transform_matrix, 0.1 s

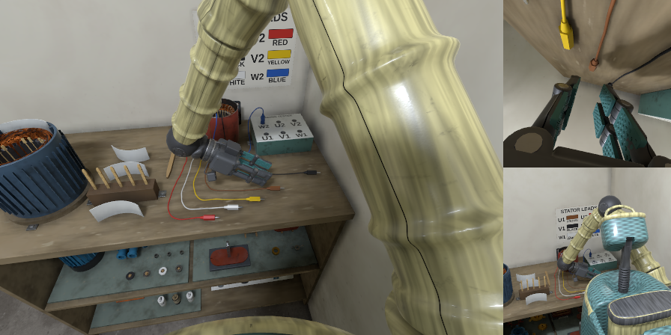R 613 -96 72, -14 -87 -47, 99 -16 0, 32. Camera 132 -9 548, 73 -9 -68, -12 -99 0
matrix: 0.073 0.988 -0.139 0.613 0.462 -0.157 -0.873 -0.096 -0.884 -0.001 -0.468 0.072; gripper: 0.032

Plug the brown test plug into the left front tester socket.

matrix: 0.056 0.989 -0.137 0.613 0.457 -0.147 -0.877 -0.098 -0.887 -0.013 -0.461 0.068
